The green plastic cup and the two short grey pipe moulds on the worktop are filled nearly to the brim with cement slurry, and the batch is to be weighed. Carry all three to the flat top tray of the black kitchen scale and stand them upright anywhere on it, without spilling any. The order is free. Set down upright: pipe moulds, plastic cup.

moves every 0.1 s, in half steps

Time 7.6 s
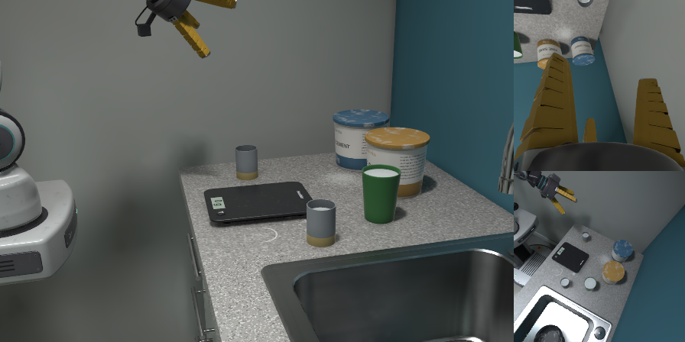C520 R476533554565559548442498581101e385483486

R502500499500500500480
R506510501505506507500
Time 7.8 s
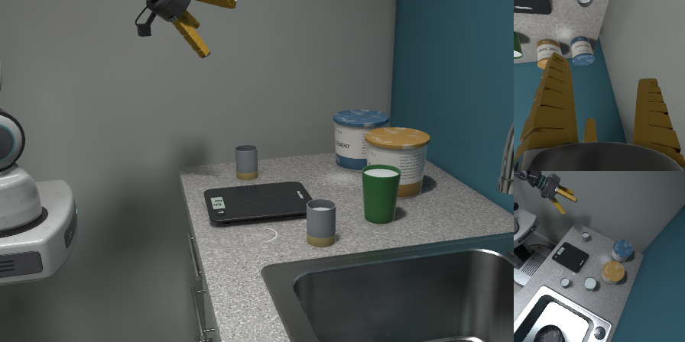C520 R476533554565559548442497581101e385483486

R509526506512514514500
R515548511522524524500
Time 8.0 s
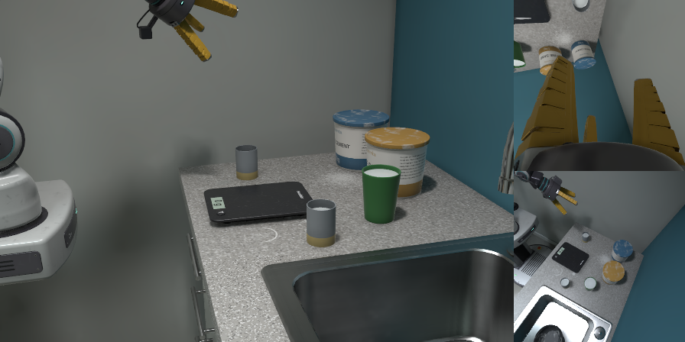C520 R477537555564561547448489585090e386483487

R519566516530534535500
R521578520533542540500
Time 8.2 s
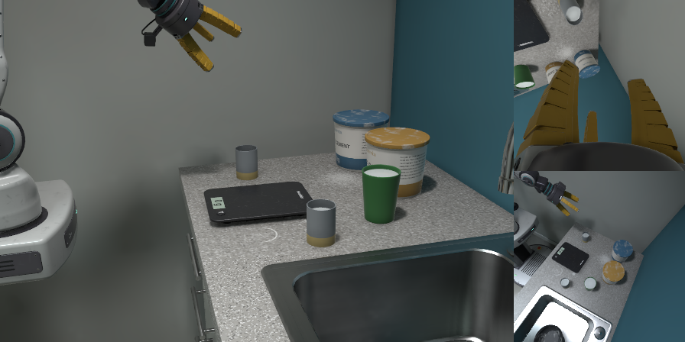C520 R479544557561564546463472589081e391484490

R521580520536544541500
R519582516535546539500
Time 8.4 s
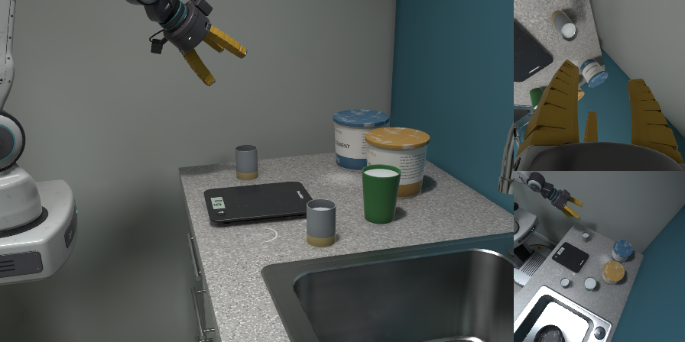C520 R481553560559568545483456588081e396485494

R517582515533546540500
R515582514532548539500
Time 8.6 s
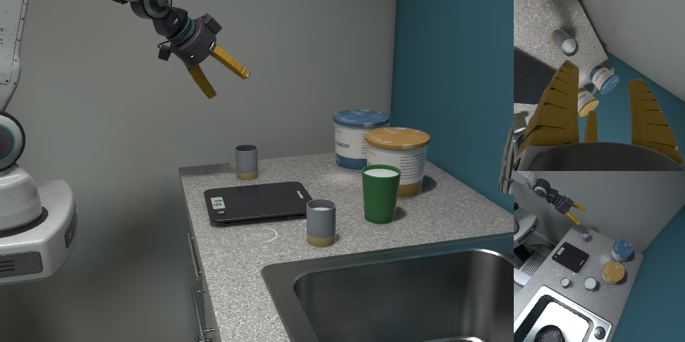C520 R483562561556571543506445584081e401487499

R515582514532548539500
R512582511529550538500
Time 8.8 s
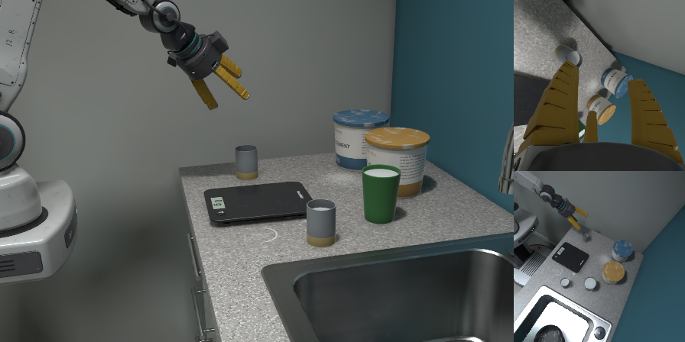C520 R485571563553574541529439574081e407489503

R511582509529550538500
R508570509524544532500
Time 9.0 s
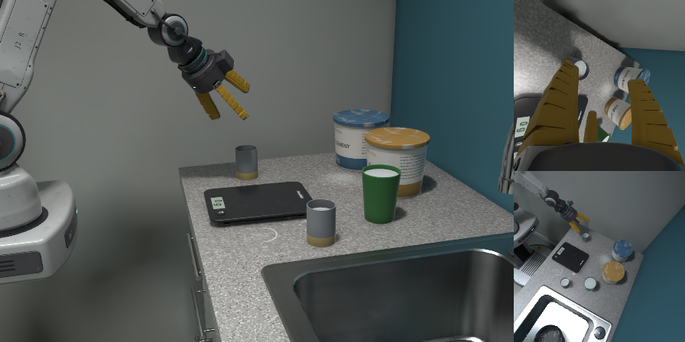C520 R486580564550577539550437560081e412492507

R506554505519534523500
R504530502512522514500
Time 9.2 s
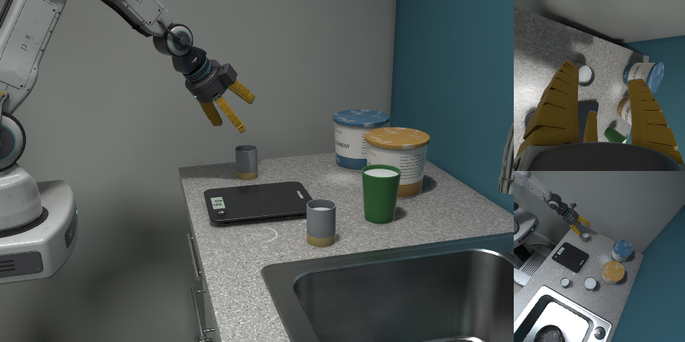C520 R486585565549579538561438550081e415495510

R502512499
hold
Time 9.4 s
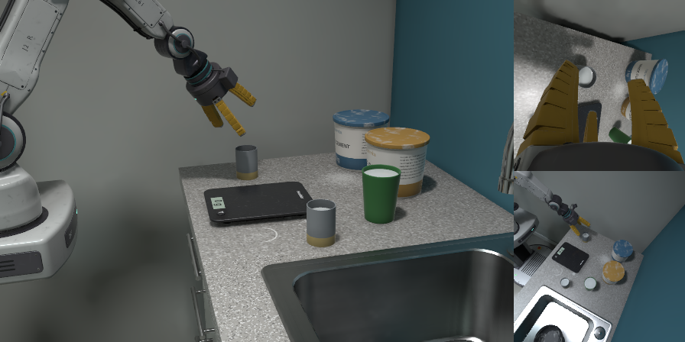C520 R486586565549579538562438548081e416495510

hold
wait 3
R501498494
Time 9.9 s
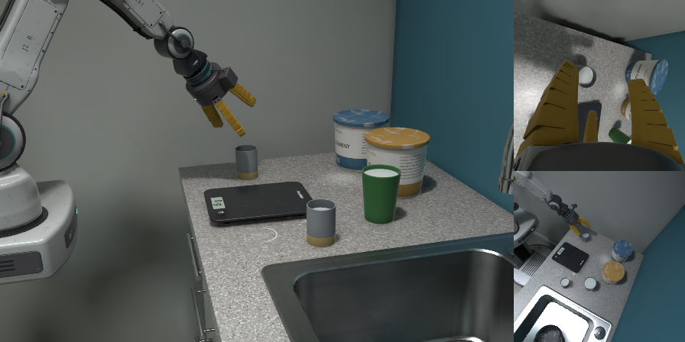C520 R486586565549579538562438548081e416495510

hold
hold
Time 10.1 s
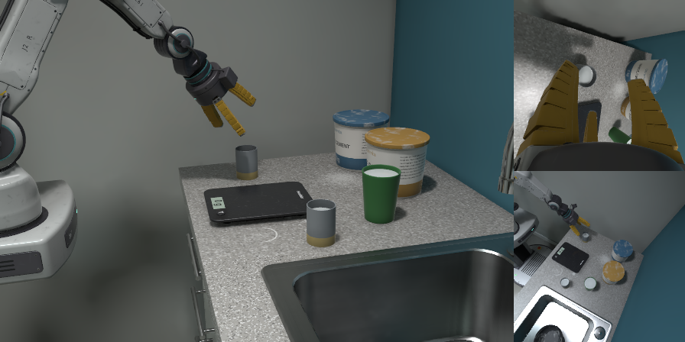C520 R486585565549579538562438548081e416495510

hold
R506510501
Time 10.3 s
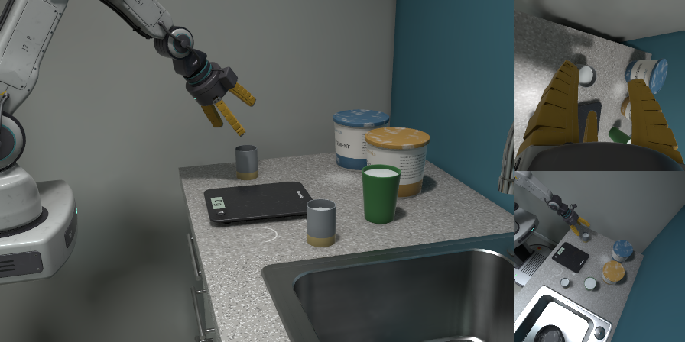C520 R486586565549579538562438548081e416495510

R512522506
R521540512
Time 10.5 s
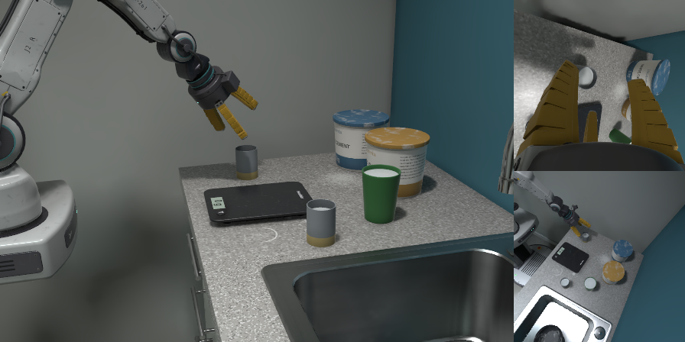C520 R488589566549579538562438549081e418497511

R527554518
R529562521
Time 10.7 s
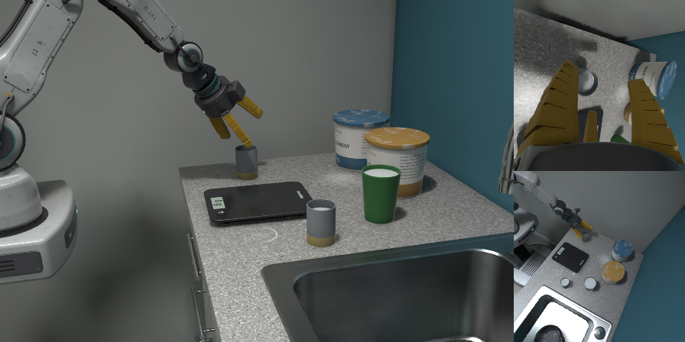C520 R491595568549579537562439549081e422500515

R528558519
R519544514
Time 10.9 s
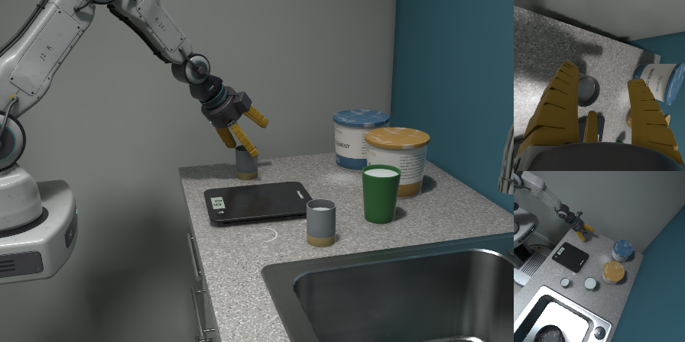C520 R494601571549579537562439549081e426505518

R512526506
R506510501
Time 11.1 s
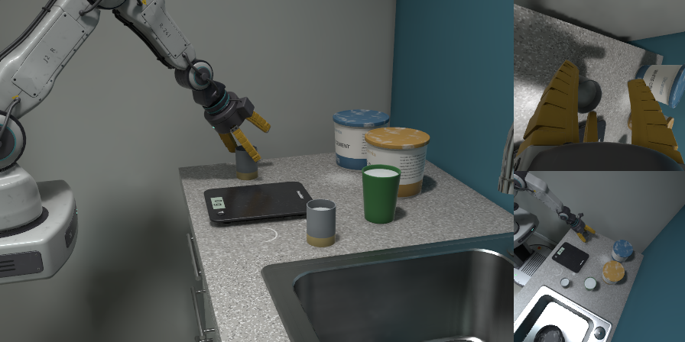C520 R495603571549579538562438549081e428507520

hold
R501500497
hold
R501500497500500500464
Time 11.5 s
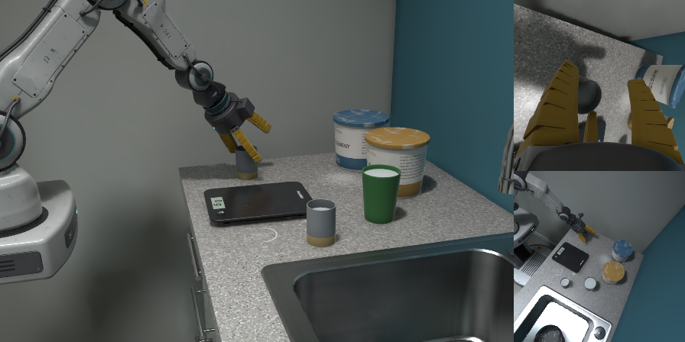C520 R495604571549579538562438548081e429508520

R502502499
R503504501
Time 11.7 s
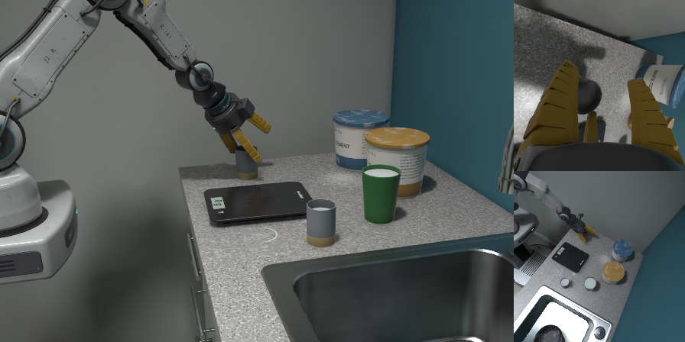C520 R495604571549579538562438549081e429508520

R503504501
hold
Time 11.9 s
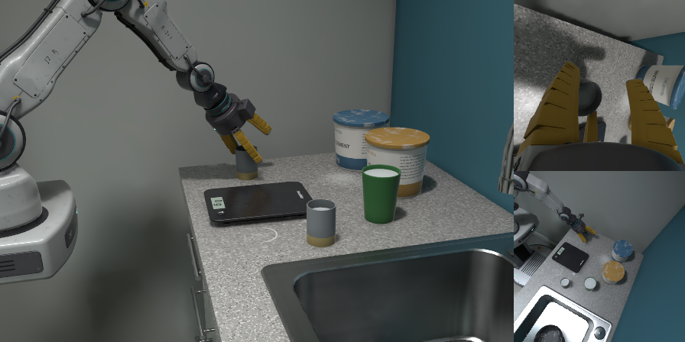C520 R495604572549579538562438549075e429508520

hold
hold
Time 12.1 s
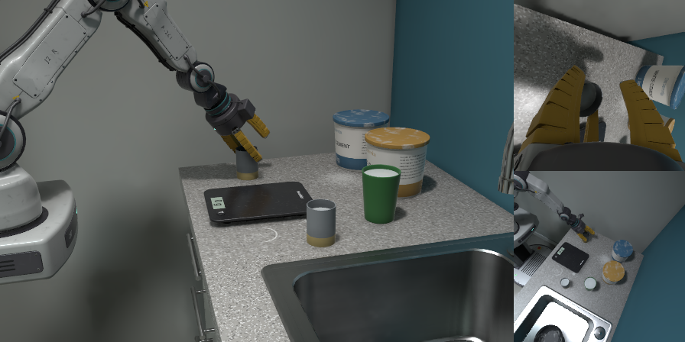C520 R495604572549579538562438549060e429508520

hold
hold
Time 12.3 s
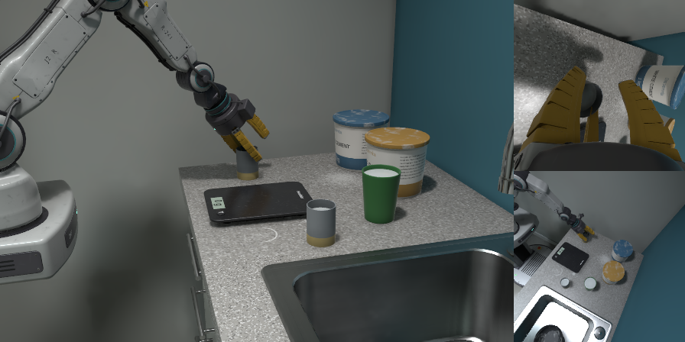C520 R495604572549579538562438549059e429508520

hold
R501492497
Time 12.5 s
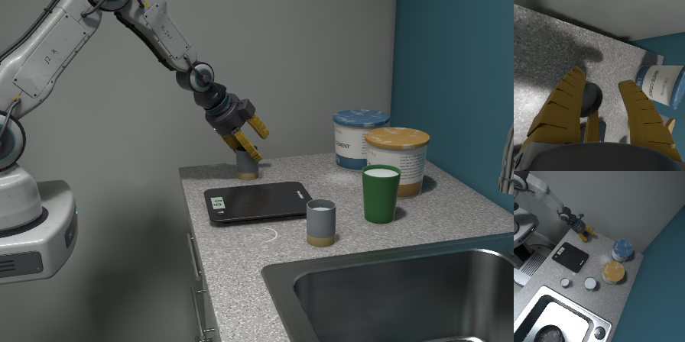C520 R495604572549579538562438549059e429508520

R501480497
R503464498
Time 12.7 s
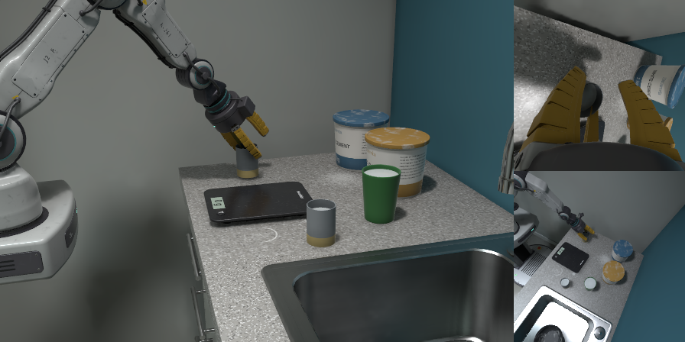C520 R495602572549579538562438549059e428507520

R502456499
R501462497
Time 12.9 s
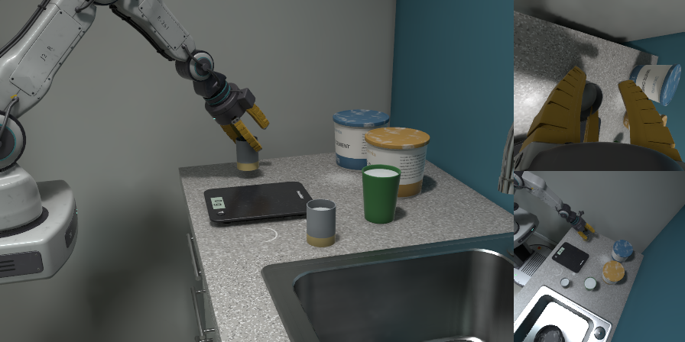C520 R495597572549579538562438549059e427505519

R501474497
R501486497
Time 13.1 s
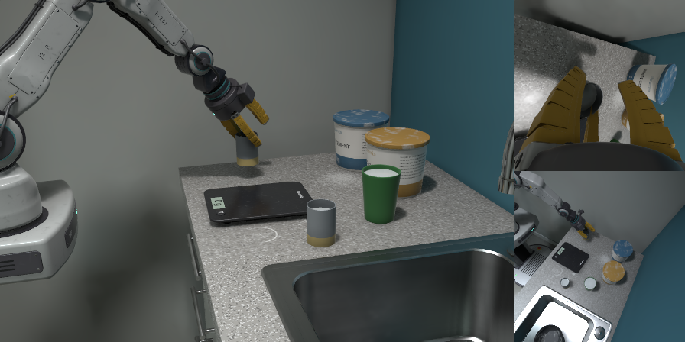C520 R495595572549579538562438549059e426504518

R501494497
hold
hold
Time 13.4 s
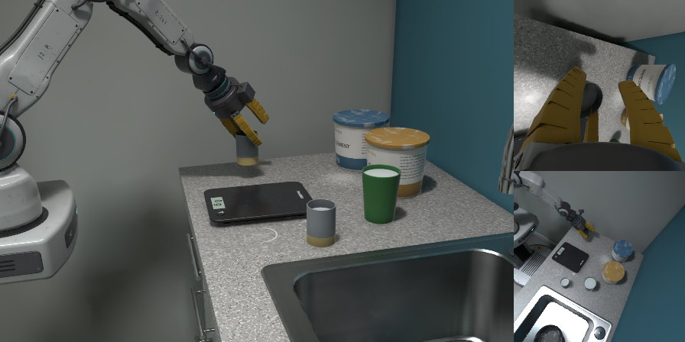C520 R495595572549579538562438549059e426504517

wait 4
R505498489500502500500
R511498480500504500500
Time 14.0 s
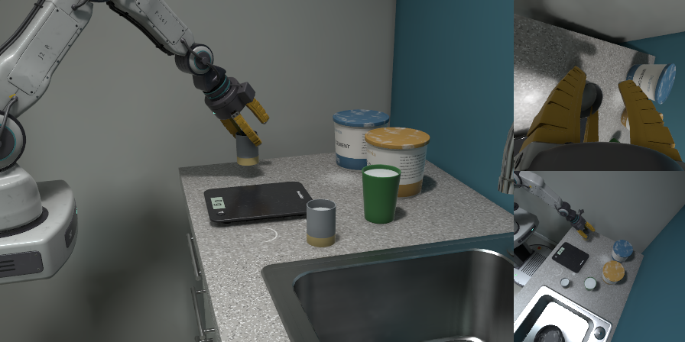C520 R496595571549579537562438548059e426504517

R520498466500508500500
R531498449500512500500
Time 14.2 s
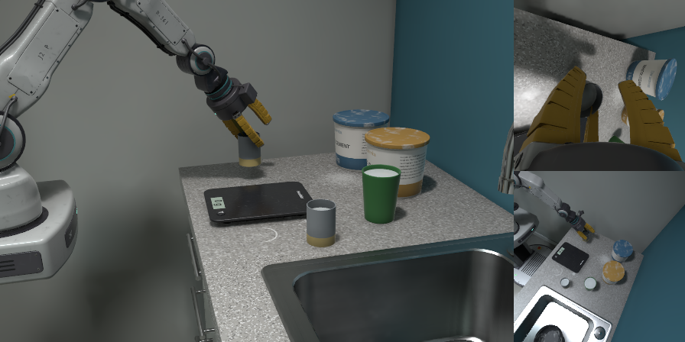C520 R498595568550579536563438547059e426504516

R541496433500516500500
R549496420500518500500
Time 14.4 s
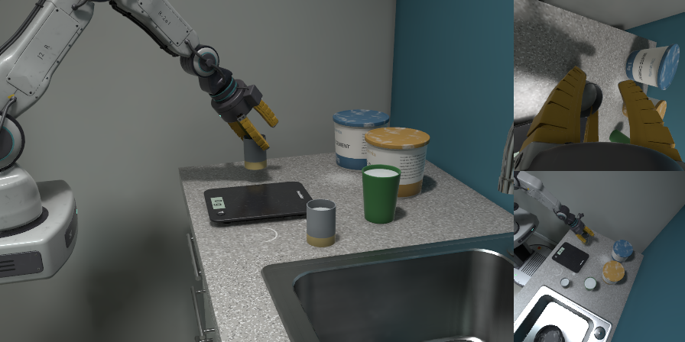C520 R502595562552579534566438543059e428504514

R553496412500520500500
R553498412500520500500
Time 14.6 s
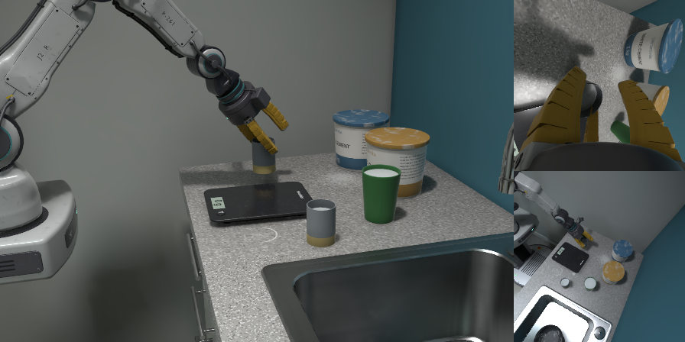C520 R507595553554579530569438538059e430504510

R549500420500518500500
R540504431500514500500
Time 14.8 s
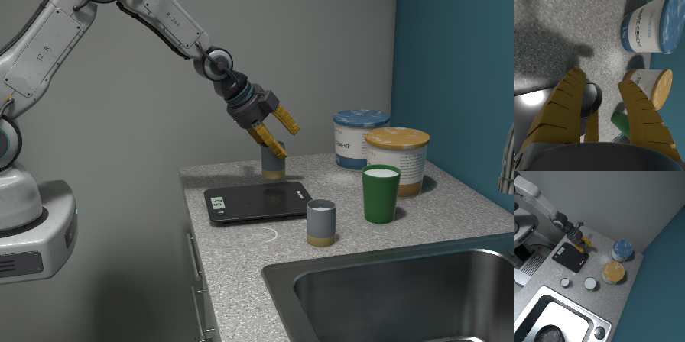C520 R512595545556579526571438533059e432504507

R526514450500510500500
R517524469500506500500
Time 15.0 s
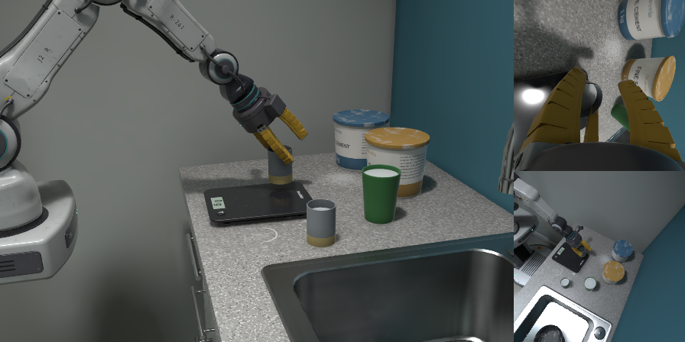C520 R515596540557579524573438530059e434505505

R509524484
R503518493
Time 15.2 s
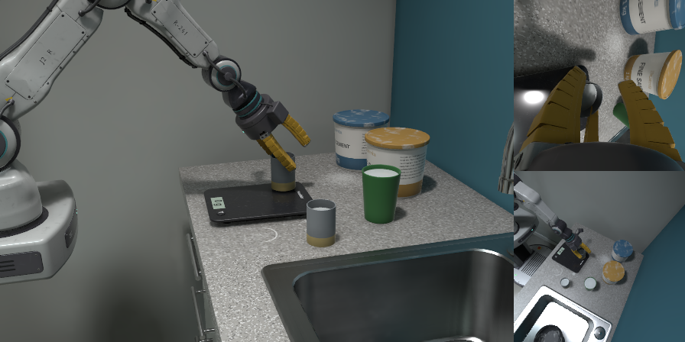C520 R516599538557579523573438530059e436507505

hold
hold
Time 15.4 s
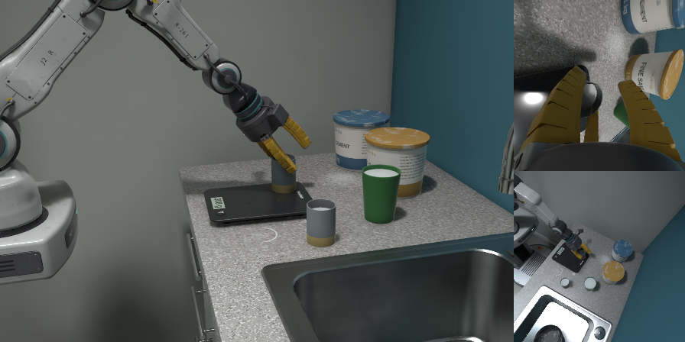C520 R517600538557579523573438529059e436507506

hold
R499504496500500500513
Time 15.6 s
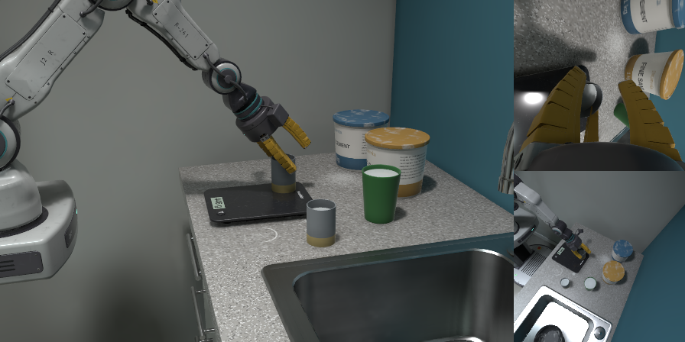C520 R516600538557579523573438529059e436507506

hold
hold
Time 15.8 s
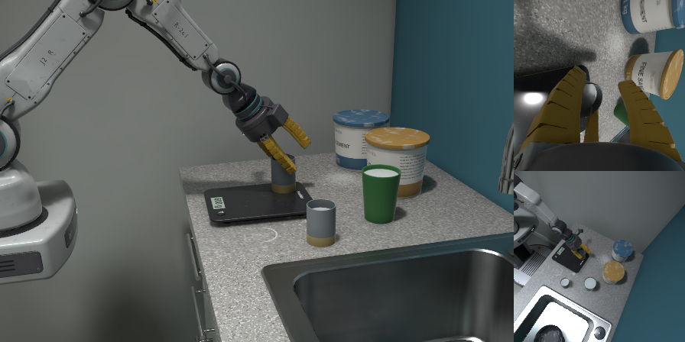C520 R516600538558578523573438529059e436507506

hold
R501502497
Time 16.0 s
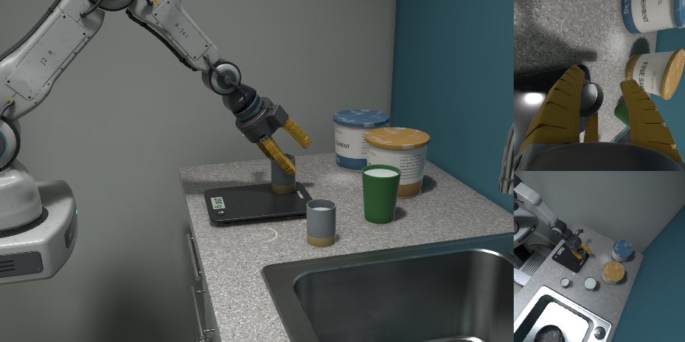C520 R516600538557579523573438529068e436507506

hold
hold
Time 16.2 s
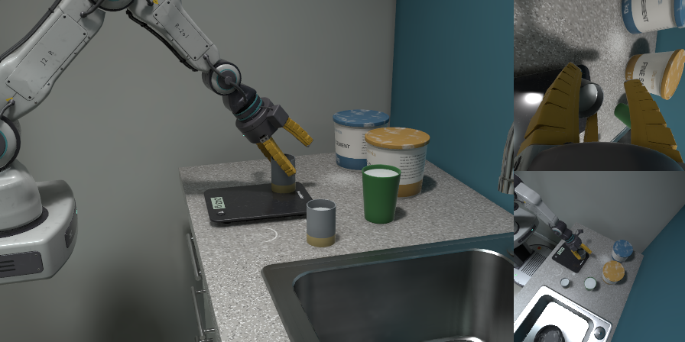C520 R516600538557579523573438530073e436507506

hold
R498482497500500500527
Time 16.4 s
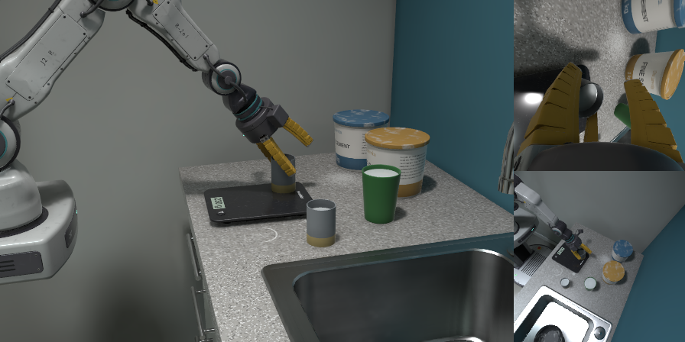C520 R516600538557579523573438530073e436507506

R495460496
R494432492
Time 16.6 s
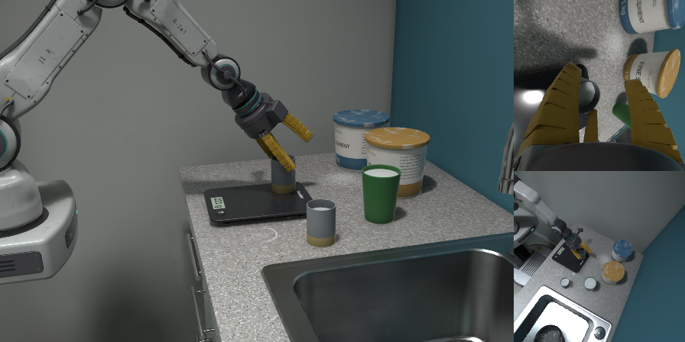C520 R516596538557579523573438530077e434505505

R498418487501502497500
R521430471502506496500
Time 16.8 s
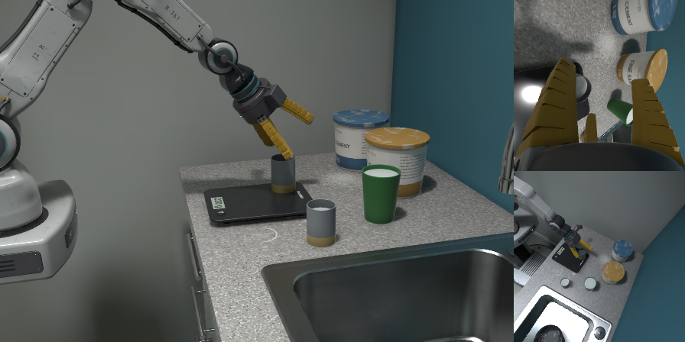C520 R516588536558578523572437529093e430501503

R547458455502512496500
R571484438502516496500
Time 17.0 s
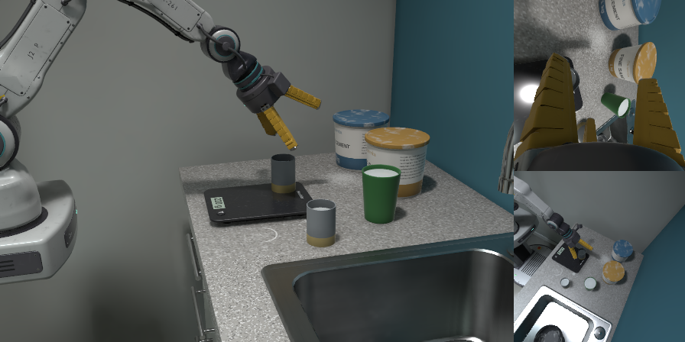C520 R520583532560577521572436526101e430501500

R585496429503518493500
R590500423502518492500
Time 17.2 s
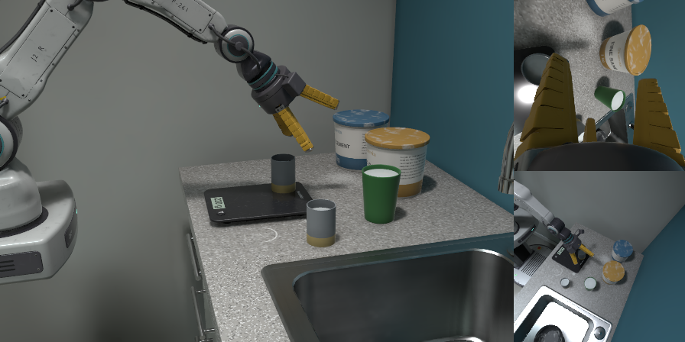C520 R529582525563576518573434520101e435504498

R589502421502516492500
R586504421502516492500
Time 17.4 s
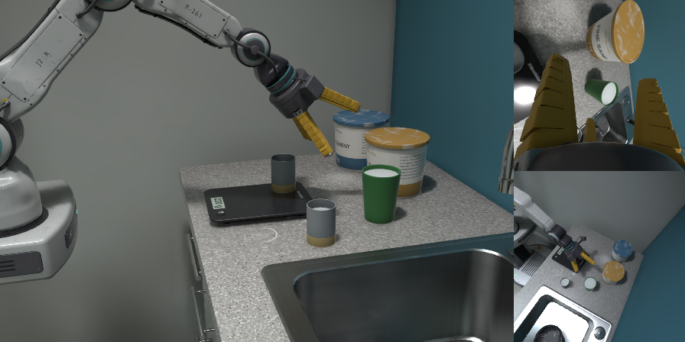C520 R538582517566574514572433516101e440508496

R580506425502516492500
R561506441501512494500
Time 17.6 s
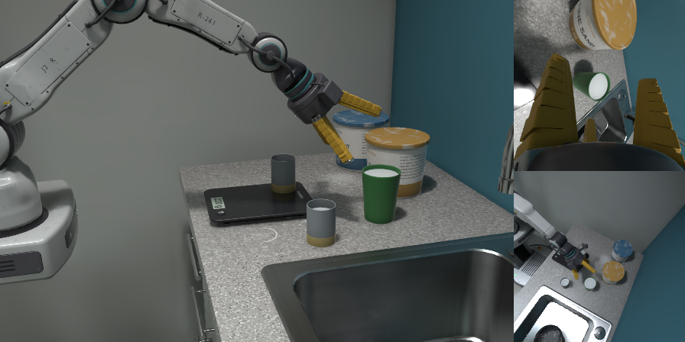C520 R547583510568572511571431511101e445513493

R539504458499508496500
R518500477
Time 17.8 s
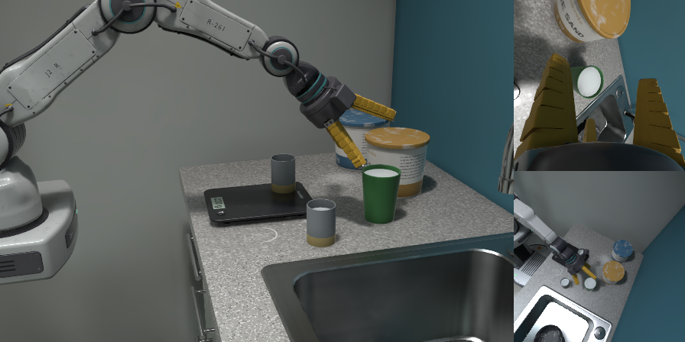C520 R552584505569571509571430509101e448516492

hold
R501500497
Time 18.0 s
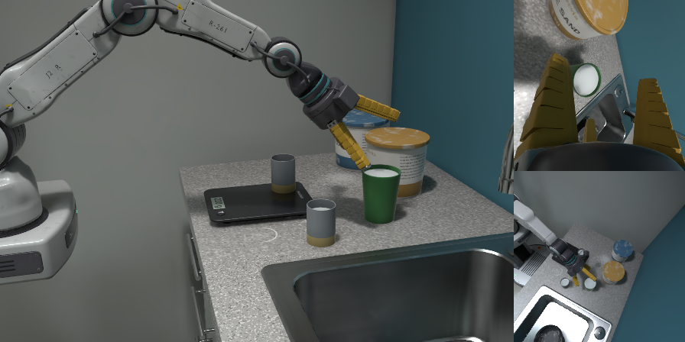C520 R552583504570571508571430509101e448516492

hold
hold
